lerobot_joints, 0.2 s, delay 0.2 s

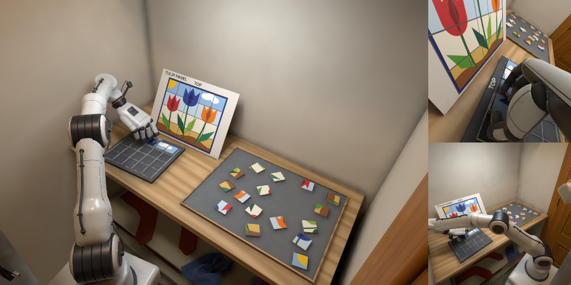R joints -34 42 62 -72 119 95, 654 245 25, 12 -1 -99, -12 -99 0, 27, tips 23 32 155, 24 100 157, 9 62 103, -14 57 88, -31 56 81. Torso joints 357. Base. Camera -213 -435 858, 73 28 -62, 39 -92 4
{"j1.pos": -34.4, "j2.pos": 42.4, "j3.pos": 61.6, "j4.pos": -71.8, "j5.pos": 119.4, "j6.pos": 95.2, "grip.pos": 20, "thumb_x.pos": 22.9, "thumb_y.pos": 32.5, "thumb_z.pos": 154.9, "index_x.pos": 23.6, "index_y.pos": 99.7, "index_z.pos": 156.7, "middle_x.pos": 9.2, "middle_y.pos": 62.0, "middle_z.pos": 102.8, "ring_x.pos": -13.9, "ring_y.pos": 57.2, "ring_z.pos": 88.0, "little_x.pos": -30.7, "little_y.pos": 56.2, "little_z.pos": 81.2, "t1.pos": 357.2, "forward.pos": 0.0, "left.pos": 0.0, "turn_left.pos": 0.0}

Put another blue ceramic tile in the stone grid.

{"j1.pos": -34.4, "j2.pos": 42.3, "j3.pos": 61.3, "j4.pos": -72.1, "j5.pos": 119.9, "j6.pos": 94.8, "grip.pos": 20, "thumb_x.pos": 22.9, "thumb_y.pos": 32.5, "thumb_z.pos": 154.8, "index_x.pos": 24.0, "index_y.pos": 100.3, "index_z.pos": 156.7, "middle_x.pos": 9.2, "middle_y.pos": 61.6, "middle_z.pos": 104.7, "ring_x.pos": -13.9, "ring_y.pos": 57.3, "ring_z.pos": 92.7, "little_x.pos": -29.7, "little_y.pos": 55.4, "little_z.pos": 84.2, "t1.pos": 357.3, "forward.pos": 0.0, "left.pos": 0.0, "turn_left.pos": 0.0}
